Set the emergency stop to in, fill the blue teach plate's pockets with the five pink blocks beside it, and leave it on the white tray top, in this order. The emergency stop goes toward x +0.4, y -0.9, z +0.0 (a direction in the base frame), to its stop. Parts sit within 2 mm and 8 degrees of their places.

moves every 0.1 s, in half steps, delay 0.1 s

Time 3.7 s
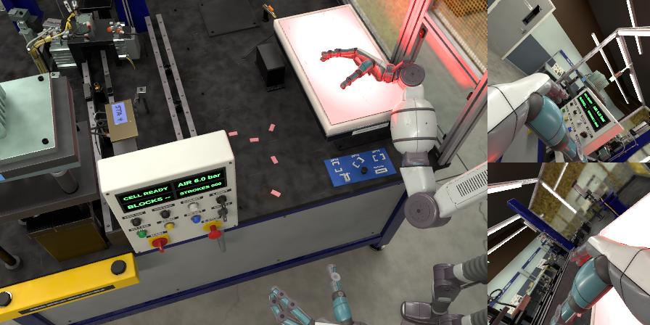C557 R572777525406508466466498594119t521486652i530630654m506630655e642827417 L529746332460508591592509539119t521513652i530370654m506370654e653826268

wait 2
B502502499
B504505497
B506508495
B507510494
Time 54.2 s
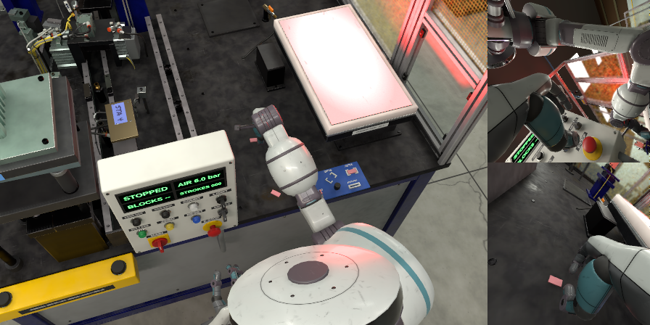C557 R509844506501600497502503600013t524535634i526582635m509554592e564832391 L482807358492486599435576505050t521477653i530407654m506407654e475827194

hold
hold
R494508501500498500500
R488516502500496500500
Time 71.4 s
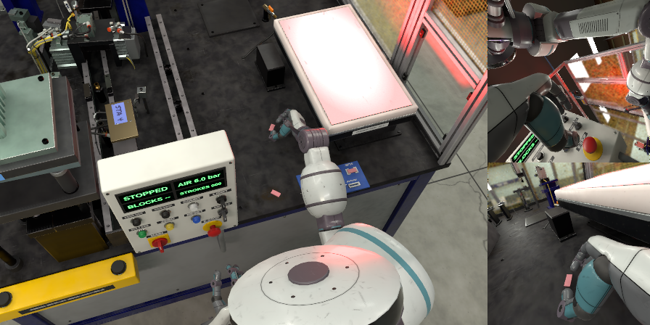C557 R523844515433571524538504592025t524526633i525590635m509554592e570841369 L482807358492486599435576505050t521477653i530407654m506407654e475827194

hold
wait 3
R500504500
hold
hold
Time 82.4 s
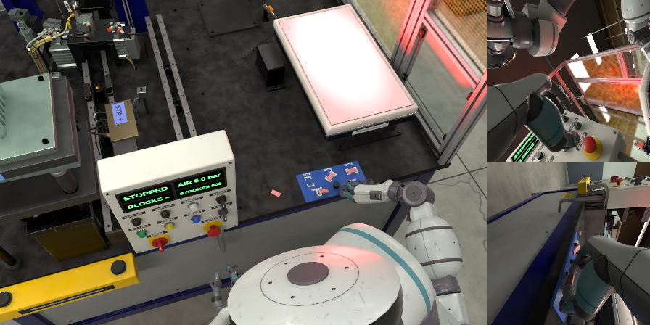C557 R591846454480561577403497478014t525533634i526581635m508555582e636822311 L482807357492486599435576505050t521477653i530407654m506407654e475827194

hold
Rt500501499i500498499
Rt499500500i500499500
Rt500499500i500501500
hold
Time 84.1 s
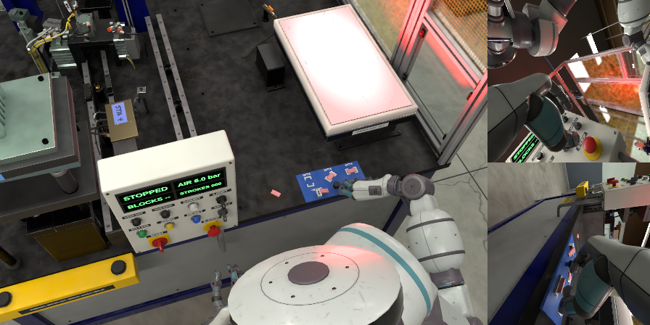C557 R588842453480568570403498474015t524533633i526583635m508554592e640819315 L482807358492486599435576505050t521477653i530407654m506407654e475827194

R393468494475464489500t499500500i500499500m500500501
R373480499474458487500t500498500i500500501m500500501
R364496504473456485500t500501500i500498500m501500500
R361508506474456483500t500500501i500500501m500500501
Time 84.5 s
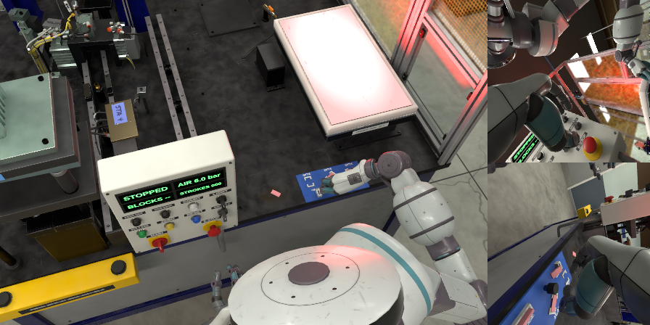C557 R566837451471581551412499452015t524533633i526583635m508554593e649812337 L482807358491486599435576505050t521477653i530407654m506407654e475827194

R365514506476458482500t500502500i500498499m500500499
R376518504480464481500i500500501m500500501
R386518503481468483500t500501500i500499500
R397516497484470484500i500501500m500500501e444468636
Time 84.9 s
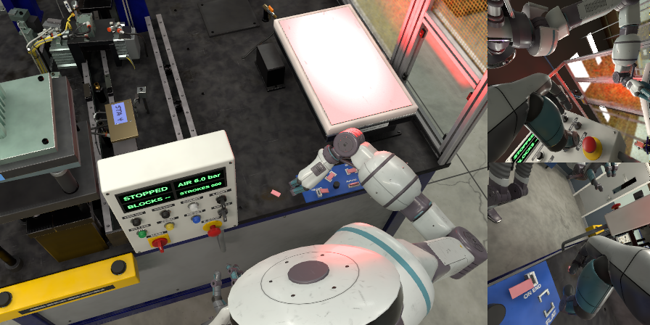C557 R540840452472591530428501430013t524534633i526582635m509554592e646806373 L482807358491486599435576505050t521477653i530407654m506407654e475827194

R405512495486472483500e437470624
R416510495488476484500e438472605
R435506496491482489500e443486574
R459504496493490492500i500499500e459496542
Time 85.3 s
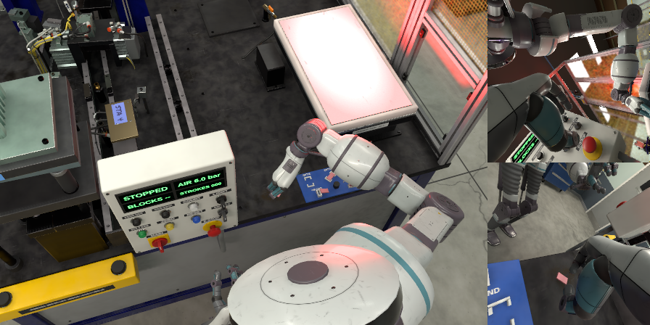C557 R522843450479596517442502418013t524535633i526582635m509554593e634800398 L482807358491486599435576505050t521477653i530407654m506407654e475827194

R482504497
R495498499500498500500
hold
R500500500
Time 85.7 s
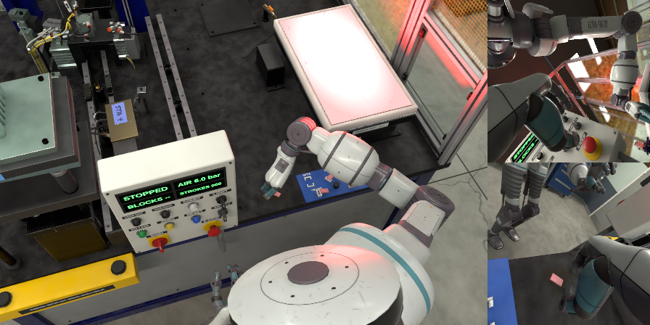C557 R518843450481597514445502416013t524535633i526581635m509554593e629799403 L482807358492486599435576505050t521477653i530407654m506407654e475827194

hold
R501506497
R503514494498500501500
R506526490
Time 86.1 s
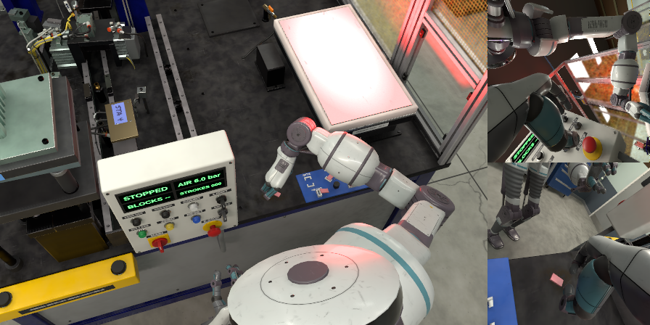C557 R518844449481597514445502416013t524535633i526581635m509554593e629799403 L482807358492486599435576505050t521477653i530407654m506407654e475827194

R506532490
R504532491
R504526495
R502516499
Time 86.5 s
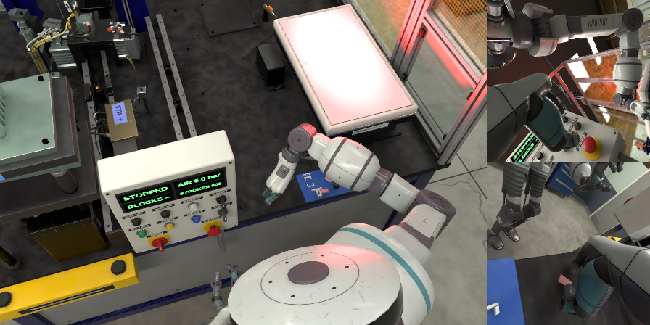C557 R519850447481597514445501416013t524535633i526581635m509554593e630801400 L482807358492486599435576505050t521477653i530407654m506407654e475827194

R500510500
hold
Ri500501501
Rt500501500i500501501
Rt500504500i500497501
Rt500505500i500496501
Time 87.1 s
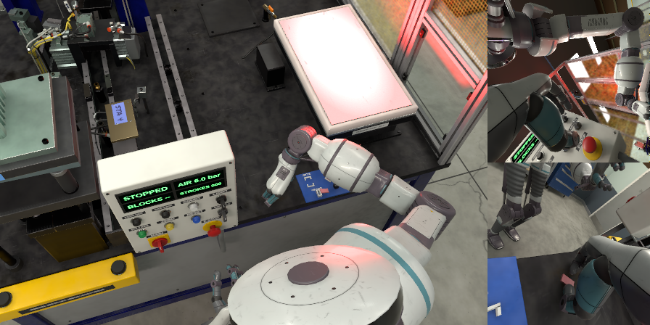C557 R519851447480597514445501416012t524535633i526581634m509554593e630802400 L482807358492486599435576505050t521477653i530407654m506407654e475827194

hold
Ri500496501
Ri500496501
Rt500502500i500496501
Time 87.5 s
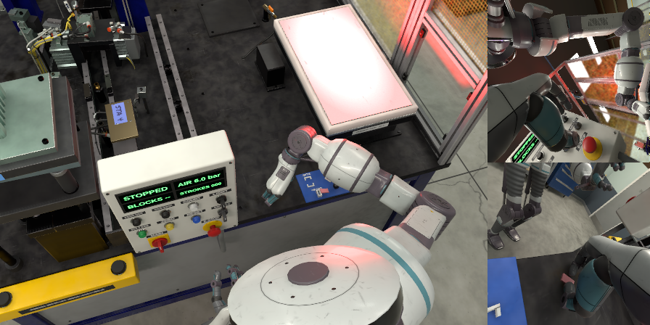C557 R519851447481597513445501416005t524540633i527576634m509554593e630802400 L482807357492486599435576505050t521477653i530407654m506407654e475827194

Rt500503500i501496501
Rt500504500i501496501
Rt500501500i500499501
Rt500501499i500499500m500500499
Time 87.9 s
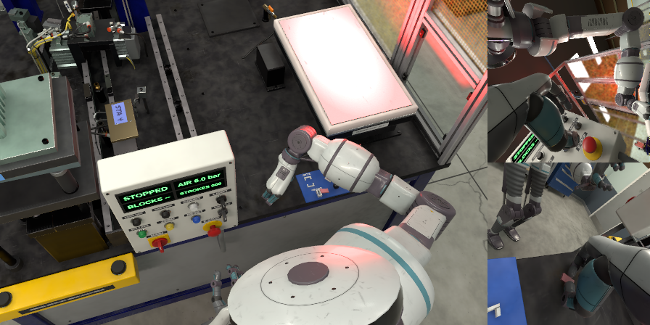C557 R519851447481597514445501416001t524541634i527572635m509554593e630801400 L482807357492486599435576505050t521477653i530407654m506407654e475827194

Rt500503498i500498499m500499496
hold
R501504502t500504498i500497499m500500496
R501500502m500500496
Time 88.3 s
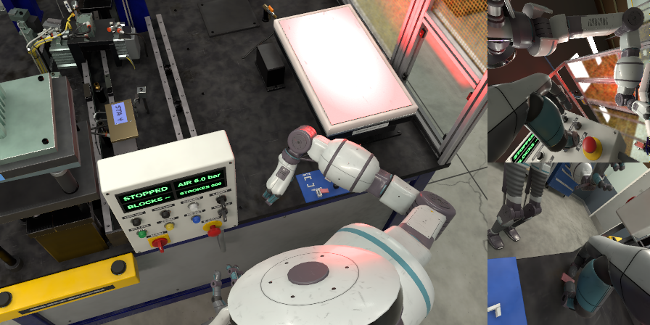C557 R519851447481597514445501416001t524541633i527573635m509553589e630801400 L482807358492486599435576505050t521477653i530407654m506407654e475827194

R501492502m500500496
R501484502m500500496
R500470500t500502499m500500496
R500458500i500498499m500501498
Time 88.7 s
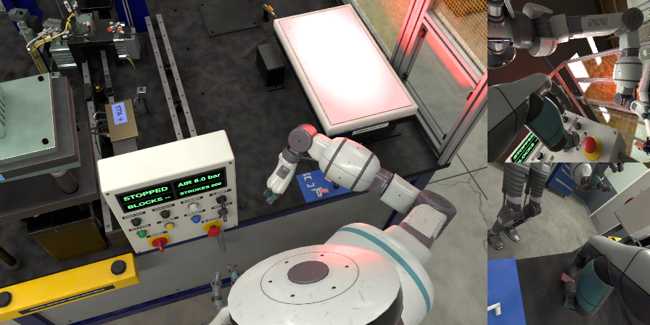C557 R520849447481597514445501416001t524542633i527573635m509554585e630801400 L482807358492486599435576505050t521477653i530407654m506407654e475827194

R500458500m500501500
R500468500t501502499
R500484500m500500502
hold
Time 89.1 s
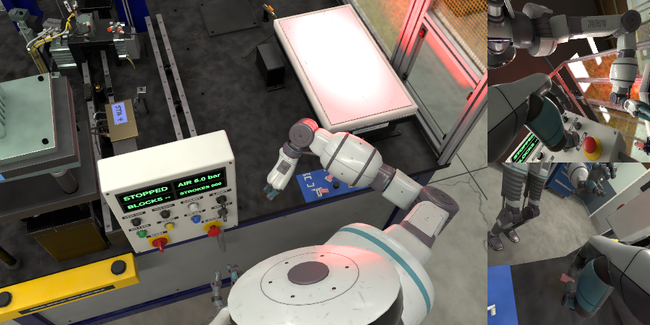C557 R520842447481597514445501416002t524541633i527572635m509555584e631798402 L482807358492486599435576505050t521477653i530407654m506407654e475827194

hold
R505500501498504501500
R513500506498512501500
R531498514498526504500
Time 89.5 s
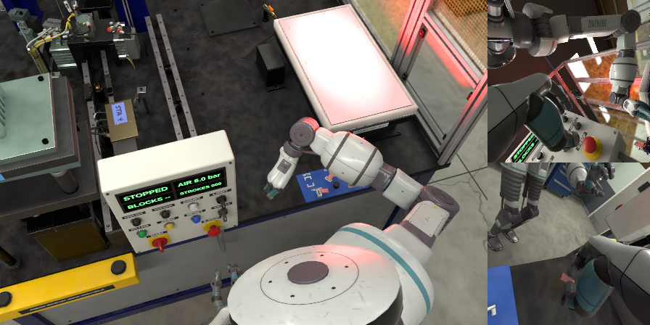C557 R520841447481597514445501417002t524541633i527572635m509554585e631798402 L482807358492486599435576505050t521477653i530407654m506407654e475827194

R548498519494538506500
R566498527493550508500e556508429
R576500532493556511500
R584506535494556513500i501497499
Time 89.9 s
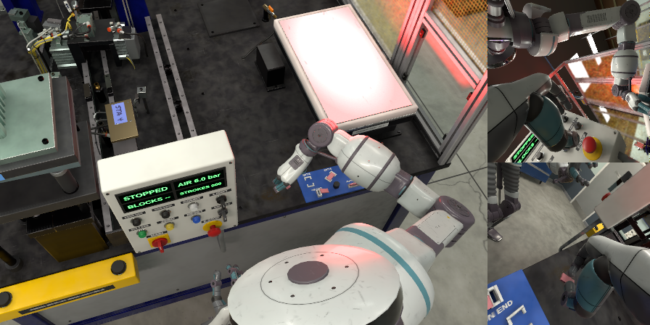C557 R530841452481597515423494437002t524541633i527572635m509554585e640798393 L482807358492486599435576505050t521477653i530407654m506407654e475827194

R588508533495554512500t500503499m500500499
R579516529496548509500m500500498
R564518523498538508500i500496498
R540520514500524504500t500504498m500501498
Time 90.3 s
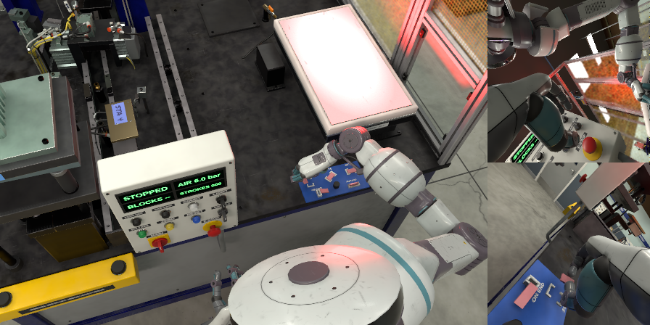C557 R547843458478596518406485468001t524541633i527572635m509554584e648802374 L482807358492486599435576505050t521477653i530407654m506407654e474827194

R520518507501512502500m500501498
R505514501t501504499
R499508503t501503499i501498499m500499500
Rm500499502
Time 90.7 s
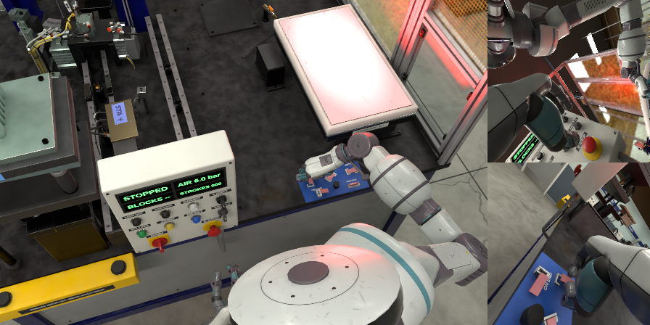C557 R551846460478596520404483476002t524541634i527572635m509555582e649805368 L482807358492486599435576505050t521477653i530407654m506407654e475827194

Ri500498499
R499500498m500500502
hold
R500500500500502500500
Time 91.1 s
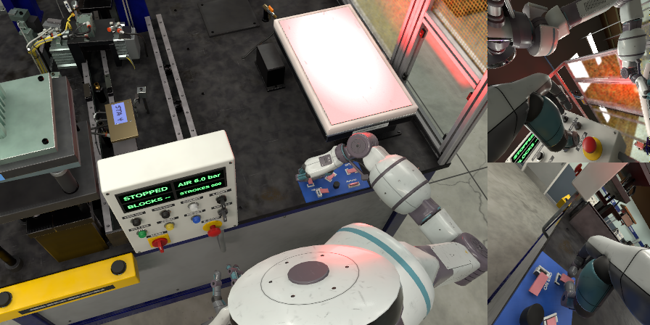C557 R551846460478596520404483476001t524541634i527572635m509554584e649805368 L482807358492486599435576505050t521477653i530407654m506407654e475827194

R500500500
hold
R500502500
R499506503500502500500
R499510503
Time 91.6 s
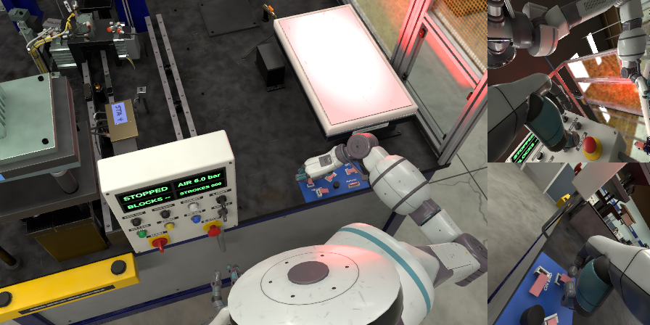C557 R551846460479596520404483477002t524541634i527572635m509555584e649805367 L482807358492486599435576505050t521477653i530407654m506407654e475827194

R501512502
R500510500
R500506500499500498500
R501502497496500498500
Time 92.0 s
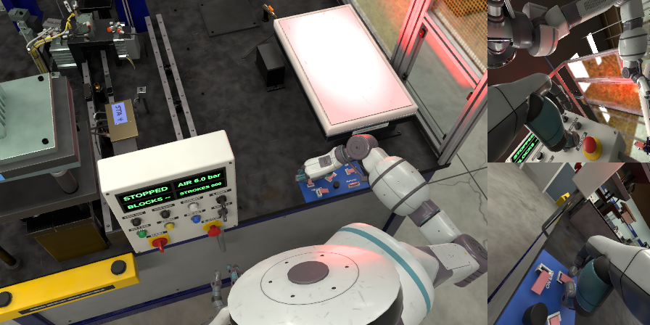C557 R551848460479596521404483477002t524541634i527572635m509555584e648806367 L482807358492486599435576505050t521477653i530407654m506407654e475827194

R502502499492500498500
R502504499488500495500
R502504503486500492500
R499502503490500487500
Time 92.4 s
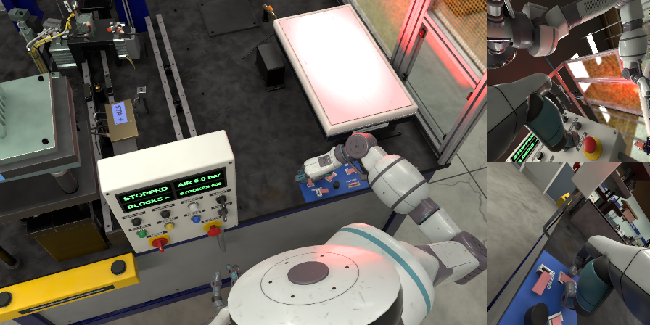C557 R551849460481597516404484478002t524541634i527572635m509555584e648805369 L482807358492486599435576505050t521477653i530407654m506407654e475827194

R498502504496500481500
R497502502501500481500
R496502500503500482500
R497504499502500487500
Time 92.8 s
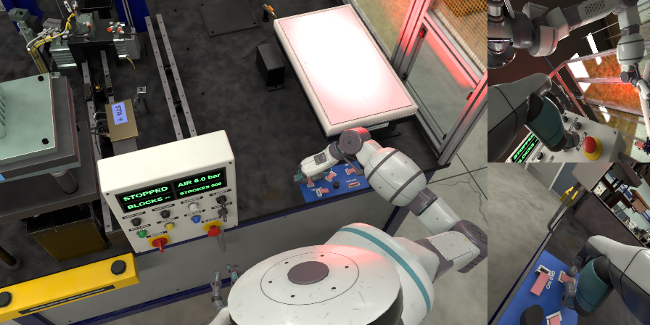C557 R551849460490599512403493479001t525542633i527573635m509555584e649800376 L482807358491486599435576505050t521477653i530407654m506407654e475827194

R498502501501500495500
hold
hold
hold
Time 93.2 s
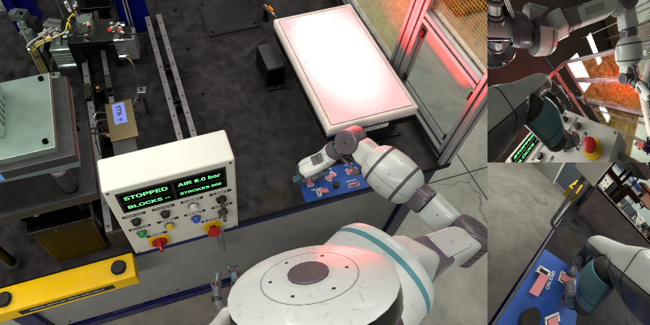C557 R551850460497599513402500479001t525542633i527573635m509555584e650798378 L482807358492486599435576505050t521477653i530407654m506407654e475827194

Rt499501499i500498499
Rt499500500i500499500
Rt500499500i500501500
Rt500499500
Rt500498500i500502500
Rt500498500i500503500
Rt500495500i499505500
Ri499505500
hold
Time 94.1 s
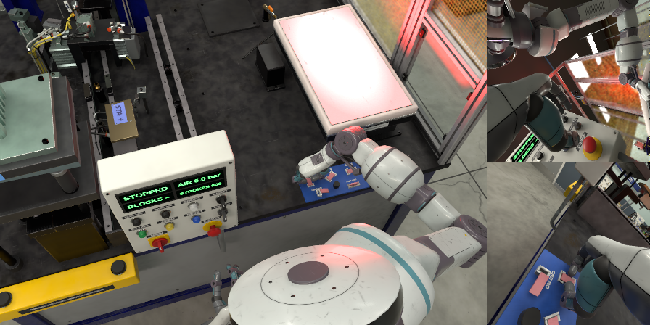C557 R551850460497599513402500479005t525539633i527575635m509555584e650798378 L482807358492486599435576505050t521477653i530407654m506407654e475827194

Rt500501500i499503501
R500498500i500501500m500500504
R500492500i500500501
R501482497500504500500t500497500i500503500m500500505
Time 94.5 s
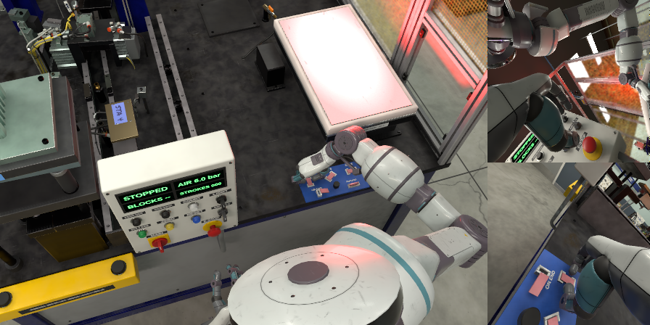C557 R551850460497599513402500479009t525537633i526579635m509554585e650798378 L482807358492486599435576505050t521477653i530407654m506407654e475827194

R502470496500512500500t499497500m500500504
R507468492500526500500m500500504
R511474491500544500500
R515484487499560498500e508528433
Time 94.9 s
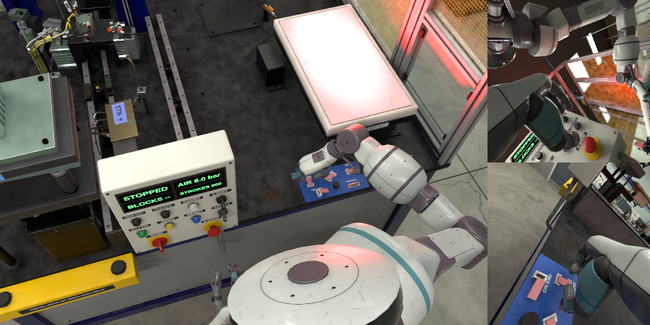C557 R551844460498599513401500487013t524535633i526582635m509554591e651798376 L482807358492486599435576505050t521477653i530407654m506407654e475827194

R520488486497568499500m500500501e500540424
R522490485496572500500
R526494485494574501500
R527494487493574504500
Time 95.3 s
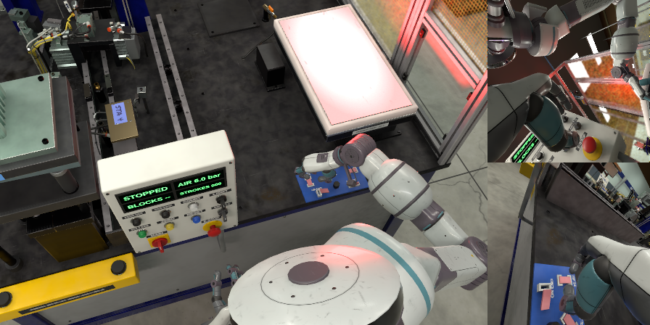C557 R556842457504599510405501532013t524534633i526582635m509554593e652804362 L482807358492486599435576505050t521477653i530407654m506407654e475827194

R531498487490574506500
R536498486489572509500e456558426
R538500485486570512500
R540504486487568517500
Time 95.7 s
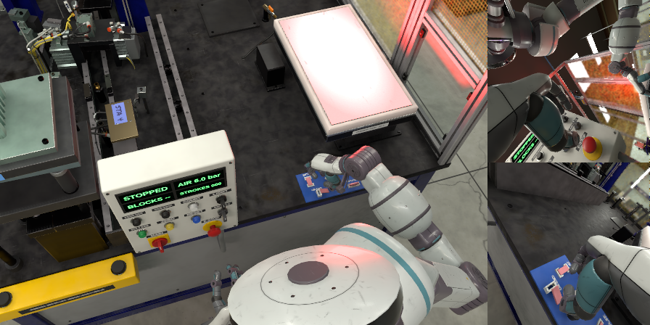C557 R562841454502600501433501575013t524534633i526582635m509554593e646815348 L482807358492486599435576505050t521477653i530407654m506407654e475827194

R542508485488564519500
R537508488488552516500
R525506491493534511500
R514502497497518506500
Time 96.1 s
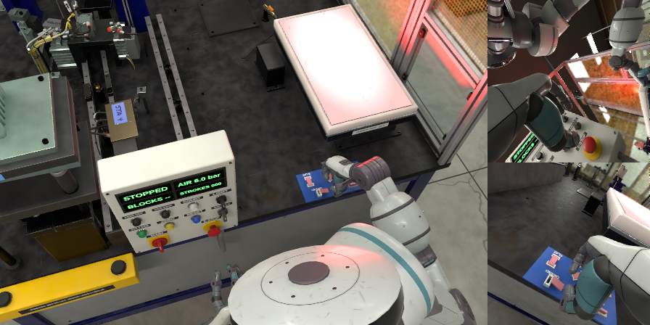C557 R569842450487599494471502596013t524534633i526582635m509554593e636824334 L482807358492486599435576505050t521477653i530407654m506407654e475827194

hold
hold
hold
R493506500
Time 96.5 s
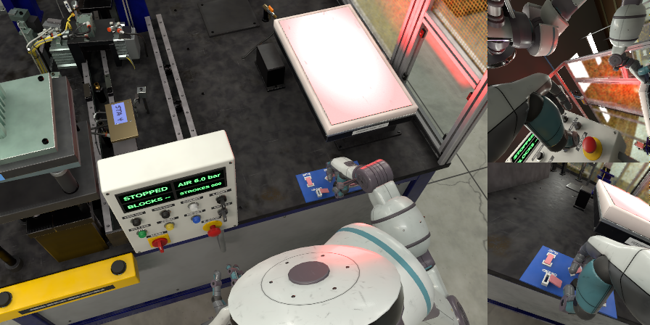C557 R571842450484598494479503598013t524534633i526582635m509554593e633826331 L482807358492486599435576505050t521477653i530407654m506407654e475827194

R486514499500502500500
R476522498500504500500
R472528495500506500500
R478526499
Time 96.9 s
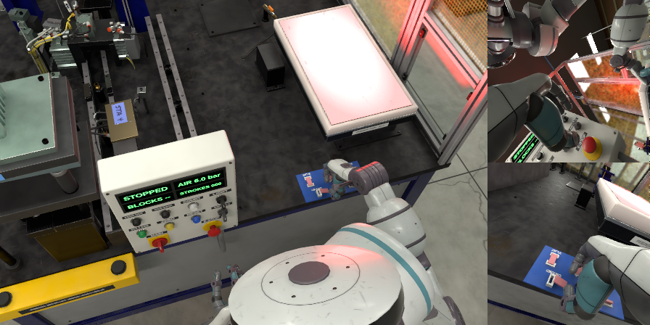C557 R568845450484598494480503598013t524534633i526582635m509554593e631827330 L482807358492486599435576505050t521477653i530407654m506407654e475827194

R490522499
R497514499
R500510500
hold
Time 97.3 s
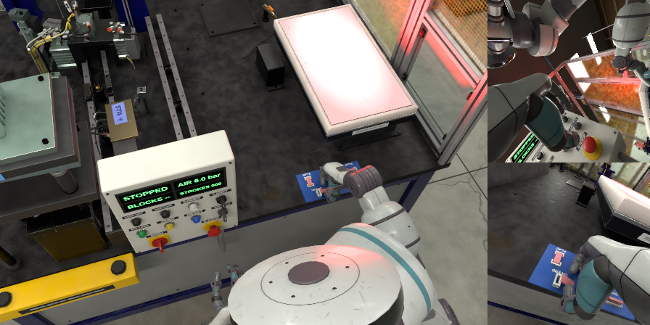C557 R565849450484598494482503598013t524534633i526582635m509554593e628829329 L482807358492486599435576505050t521477653i530407654m506407654e475827194

hold
R502502499t500502500i500498500
Rt500505500i500495500
hold
Ri500495500
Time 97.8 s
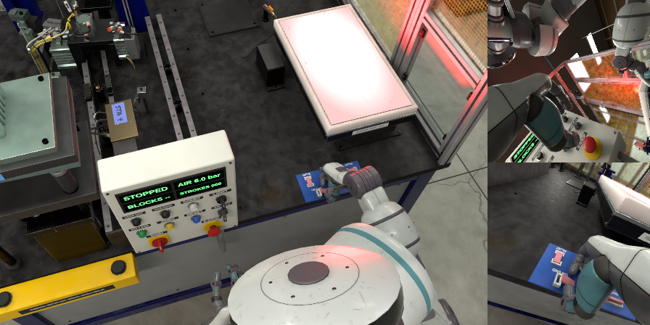C557 R565849450484599494482503598012t524535633i526581635m509554592e628829329 L482807358492486599435576505050t521477653i530407654m506407654e475827194

Ri500495500
Rt500501500i500495500
Rt500502500i500495500
Rt500504500i500495500
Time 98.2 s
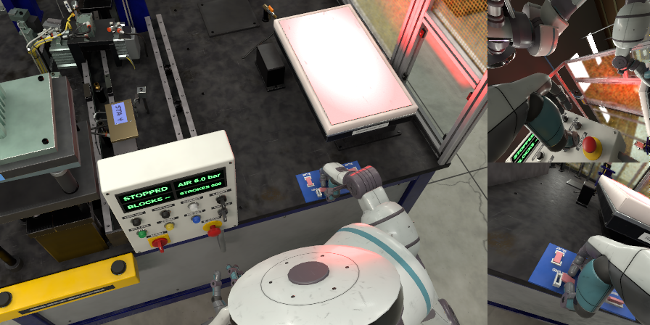C557 R565849449484599494482503598004t524539634i527574635m509554592e628829329 L482807358492486599435576505050t521477653i530407654m506407654e475827194

Rt500500499i500499500
Rt501502498i501498498m500500499
Ri501497498m500499496
R500500500t501504498i501496498
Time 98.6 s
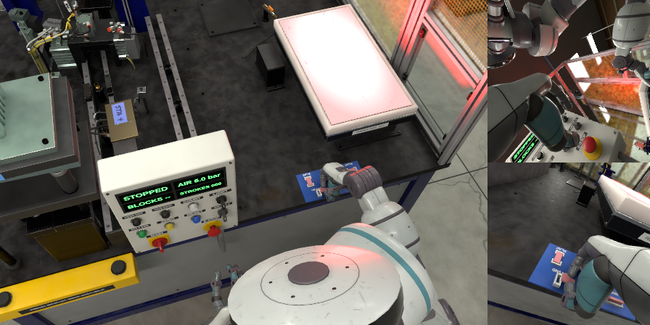C557 R565849449484599494482503598003t524540633i527572635m509554592e628829329 L482807358492486599435576505050t521477653i530407654m506407654e475827194

R502496499t500504499m500500496
R502488499m500500496
R500478500t500503500i500498499m500500496
R498464501t500502499m500500497
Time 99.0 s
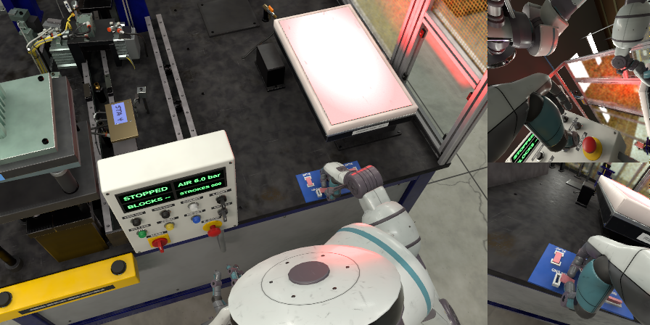C557 R566848449484598494482503598002t524540633i527571635m509554587e629829329 L482807358492486599435576505050t521477653i530407654m506407654e475827194

R498458501
R500462500
R500472500
R500484500
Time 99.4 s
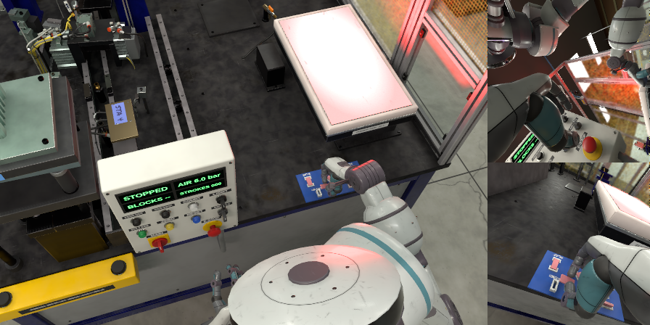C557 R565840449484598494482503598002t524540633i527571635m509554584e630828332 L482807358492486599435576505050t521477653i530407654m506407654e475827194

hold
hold
hold
R487504505499500498500
R469508513500500496500
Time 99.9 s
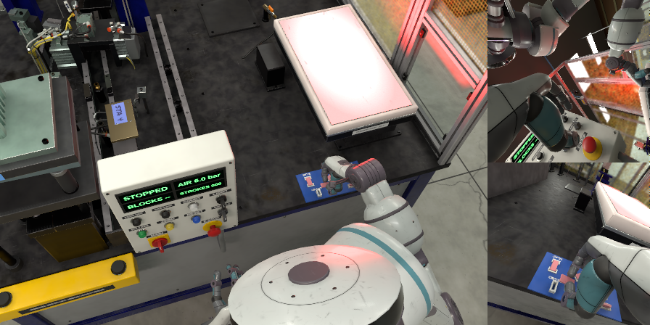C557 R565839449484598494482503598002t524540633i527571635m509554584e630828333 L482807358492486599435576505050t521477653i530407654m506407654e475827194

R434516526500498488500
R405522539503496485500
R384524550503496482500
R381528554504496484500
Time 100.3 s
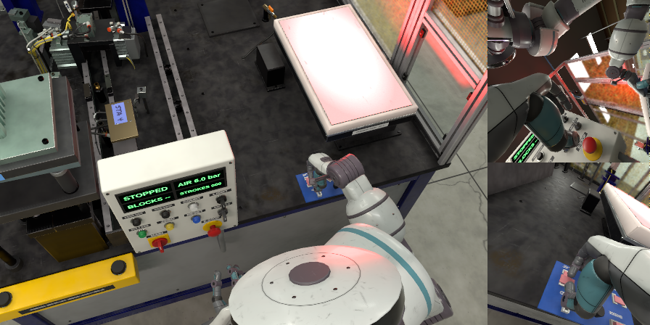C557 R554842454490599494481504598002t524540633i527571635m509554584e625830344 L482807358491486599435576505050t521477653i530407654m506407654e475827194

R394530549504496486500m500500501
R413534538503498489500t501503499i500497499m500501500
R447530524t501504499m500501499
R474526510i501496499m500501498
